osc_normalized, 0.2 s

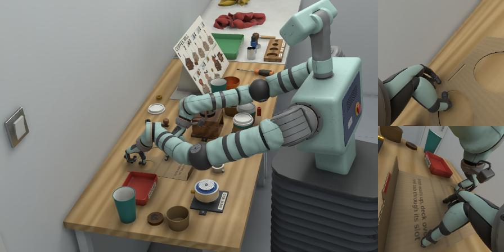R 571 113 9, -18 11 -98, 55 84 -1, 62, tips 13 -11 103, 13 91 103, 5 36 63. L 699 225 -2, 1 1 -100, -99 -17 -1, 13, tips 15 -22 91, 15 -57 91, 6 -37 57. Base. Camera -322 1490 1182, 44 -72 -54, -87 -48 -6

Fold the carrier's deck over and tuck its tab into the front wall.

[0.000, 0.000, 0.000, 0.000, 0.000, 0.000, -0.16, 0.004, 0.011, 0.005, 0.004, -0.010, 0.005, 0.000, 0.000, 0.000, 0.000, 0.000, 0.000, 0.000, 0.000, 0.000, 1.00, 0.000, -0.013, -0.012, 0.000, 0.013, -0.006, 0.000, 0.000, -0.008, 0.000, 0.000, 0.000]
